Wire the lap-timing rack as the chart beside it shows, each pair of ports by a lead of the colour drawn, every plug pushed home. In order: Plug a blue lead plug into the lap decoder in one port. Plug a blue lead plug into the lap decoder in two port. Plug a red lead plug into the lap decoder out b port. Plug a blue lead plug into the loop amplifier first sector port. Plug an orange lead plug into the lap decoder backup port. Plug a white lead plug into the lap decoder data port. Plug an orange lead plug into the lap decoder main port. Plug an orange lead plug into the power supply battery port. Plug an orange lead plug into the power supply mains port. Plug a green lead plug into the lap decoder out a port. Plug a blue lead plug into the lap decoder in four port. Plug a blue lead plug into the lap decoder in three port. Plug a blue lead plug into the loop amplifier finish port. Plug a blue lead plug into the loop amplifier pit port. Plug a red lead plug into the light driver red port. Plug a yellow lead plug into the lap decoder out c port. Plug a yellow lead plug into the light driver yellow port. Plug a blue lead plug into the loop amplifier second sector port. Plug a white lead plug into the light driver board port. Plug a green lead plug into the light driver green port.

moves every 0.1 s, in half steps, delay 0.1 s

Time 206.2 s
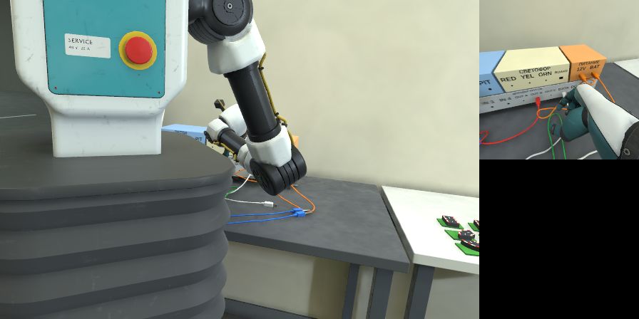C513 R497569535460581542571499570016t515525624i515569626m507543574r490540566l479539560e522548423

R490514476503440504500
R493514476502440505500
R495512475502440505500
R498512474500444504500
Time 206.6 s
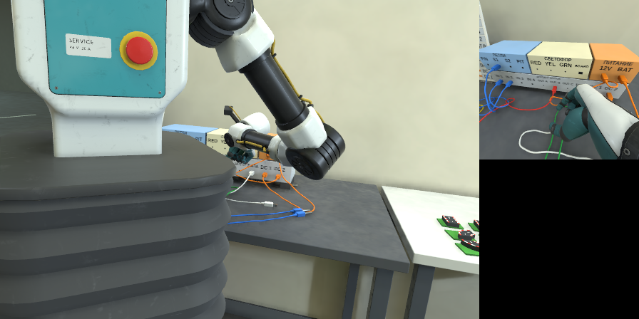C513 R494573530443580521534499594016t515525624i515569626m507543574r490540566l479539560e540537420

R498512474500450504500
R497510476500452504500
R498510474499452502500
R499510472500452500500
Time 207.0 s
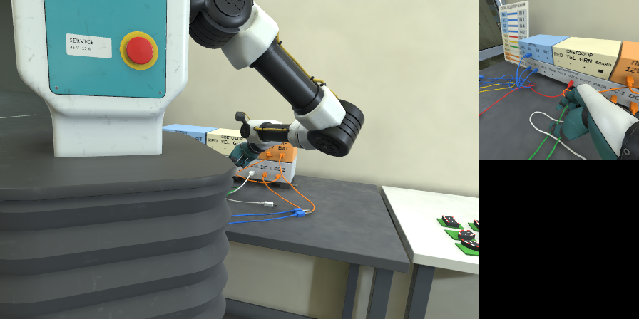C513 R493576524437578502502499600016t515525624i515569626m507543574r490540566l479539560e550525423

R496512469499452502500
R493514462499446502500
R489514458499440502500
R486516454500438500500
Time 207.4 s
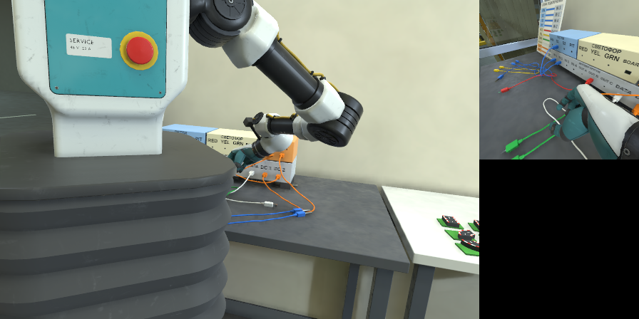C513 R493580515441578476462499592016t515525624i515569626m507543574r490540566l479539560e551521429

R484518450501438498500
R484520446499438497500
R482520445499438497500
R480522444501438498500
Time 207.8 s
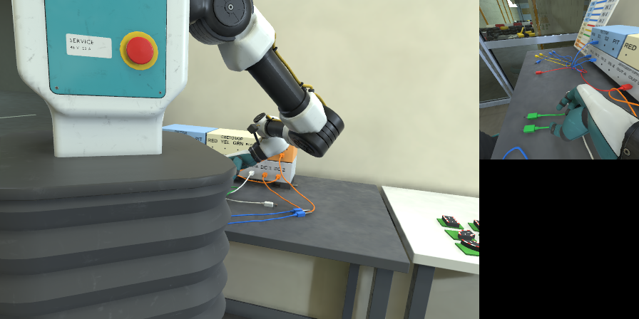C513 R490584505455578456429499571016t515525624i515569626m507543574r490540566l479539560e542528434

R482520449501446498500
R489510469501468498500
hold
hold
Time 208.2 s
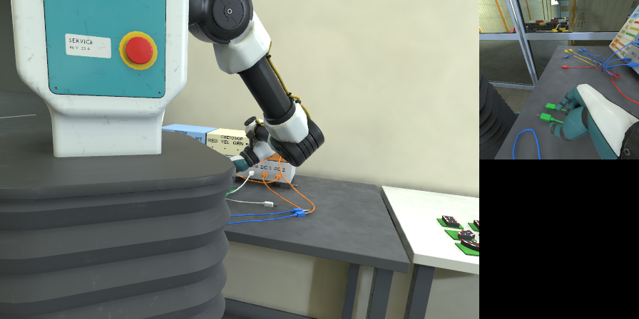C513 R487588495474579444409499541016t515525624i515569626m507543574r490540566l479539560e533535437

hold
hold
hold
R496498500
hold
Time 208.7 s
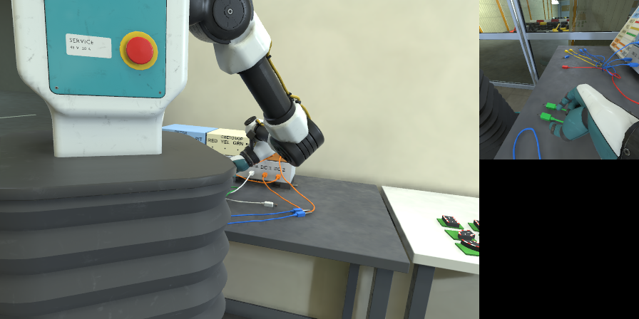C513 R488588495474579444409499541016t515525624i515569626m507543574r490540566l479539560e533535437

hold
R498498499
hold
hold
R491506491
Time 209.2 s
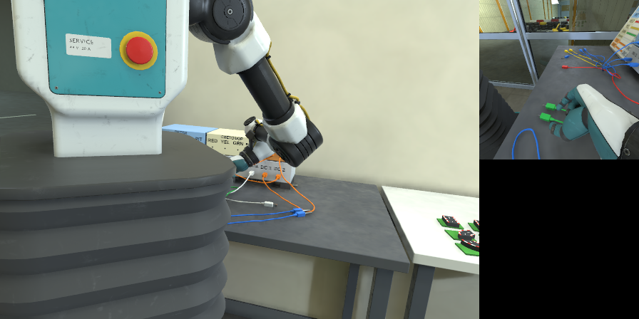C513 R487588496474579444409499541016t515525624i515569626m507543574r490540566l479539560e532535437

R482516479
R477522472499498497500
R475524471
R479526475500498500500
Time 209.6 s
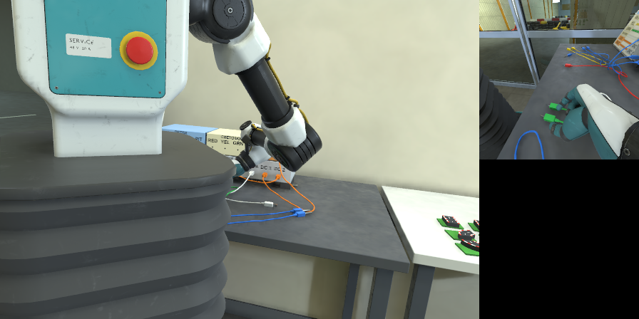C513 R484592492475579444409500541016t515525624i515569626m507543574r490540566l479539560e531537435

R485528481
R492528489
R496524495
R498514499
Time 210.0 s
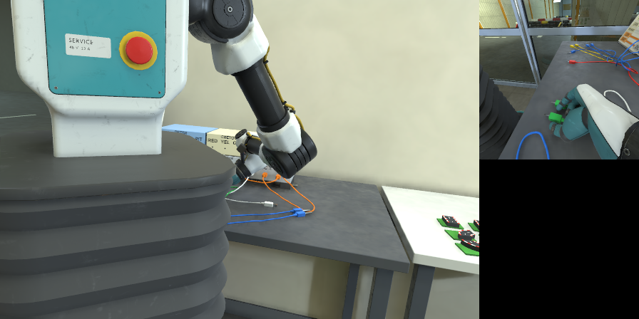C513 R481599488475579444408500540016t515525624i515568626m507543574r490540566l479539560e528541432

hold
Rt499500500
hold
Rt499502500i500497499
Rt499505500i500494500
hold
